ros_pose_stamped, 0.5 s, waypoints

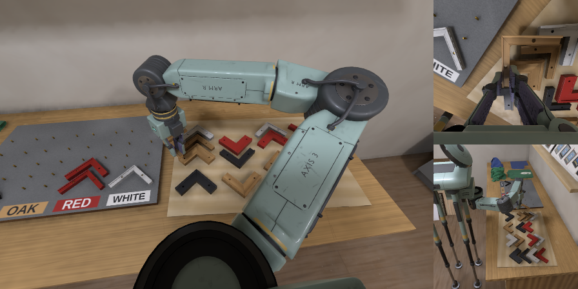R 592 71 91, -1 0 -100, 60 -80 0, 13. Base. Head -8 50. Camera 232 -11 524, 64 -9 -77, -14 -99 0
pose: {position: {x: 0.5916, y: 0.0706, z: 0.0907}, orientation: {x: -0.949, y: -0.316, z: 0.004, w: 0.000}}
gripper: {position: 0.0134}
base: {forward: 0.0000, left: 0.0000, turn_left: 0.000}
head: {pan: -0.141, tilt: 0.872}

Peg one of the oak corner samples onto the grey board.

pose: {position: {x: 0.5918, y: 0.2791, z: 0.0907}, orientation: {x: -1.000, y: -0.020, z: 0.002, w: 0.002}}
gripper: {position: 0.0076}
head: {pan: -0.139, tilt: 0.871}
